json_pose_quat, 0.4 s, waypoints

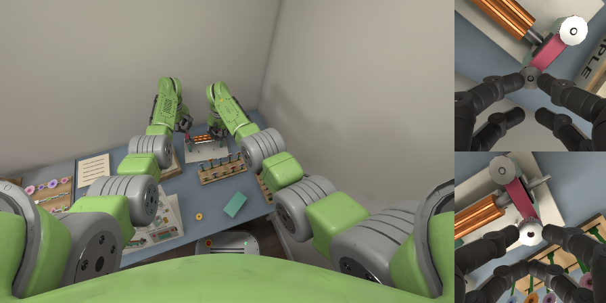R 583 41 143, -6 3 -100, -30 -96 -1, 18, tips 18 -16 146, 18 18 146, -18 4 145, -18 -7 145. L 641 218 130, 0 0 -100, -75 66 0, 10, tips 19 13 146, 18 -13 146, -18 -12 146, -18 13 146. Base. Head 0 62. Camera 100 1 895, 47 0 -88, 0 -100 0
{"right": {"position": [0.583, 0.041, 0.143], "rotation": [0.013, -0.988, 0.149, 0.033], "gripper": 0.018, "thumb": [0.018, -0.016, 0.146], "index": [0.018, 0.018, 0.146], "middle": [-0.018, 0.004, 0.145], "ring": [-0.018, -0.007, 0.145]}, "left": {"position": [0.641, 0.218, 0.130], "rotation": [0.000, -0.412, 0.911, -0.001], "gripper": 0.010, "thumb": [0.019, 0.013, 0.146], "index": [0.018, -0.013, 0.146], "middle": [-0.018, -0.012, 0.146], "ring": [-0.018, 0.013, 0.146]}, "base": [0.000, 0.000, 0.000], "head": [0.000, 1.081]}

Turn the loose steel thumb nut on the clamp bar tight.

{"right": {"gripper": 0.004, "thumb": [0.018, -0.007, 0.143], "index": [0.021, 0.004, 0.141], "middle": [-0.018, -0.009, 0.139], "ring": [-0.018, 0.005, 0.139]}, "left": {"position": [0.626, 0.222, 0.129], "rotation": [0.000, -0.762, 0.648, -0.001], "index": [0.018, -0.014, 0.147], "middle": [-0.018, -0.013, 0.146]}}
